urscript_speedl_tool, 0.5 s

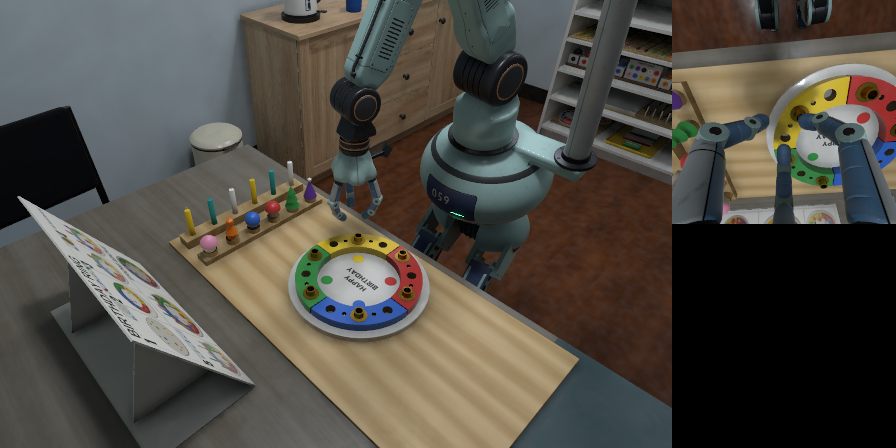R 35 637 836, 0 100 -1, 15 -1 -99, 39, tips 0 -28 147, 24 14 147, -24 14 147. Base. Camera 744, 0 63 78, 100 0 0

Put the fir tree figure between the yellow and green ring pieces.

speedl(in_tool([-0.194, -0.195, -0.023, 0.00, 0.01, 0.82]), a=5)
rq_move(184)
set_thumb([0.000, 0.000, 0.000])
set_index([0.000, 0.000, 0.000])
set_middle([0.000, 0.000, 0.000])
set_base([0.000, 0.000, 0.000])
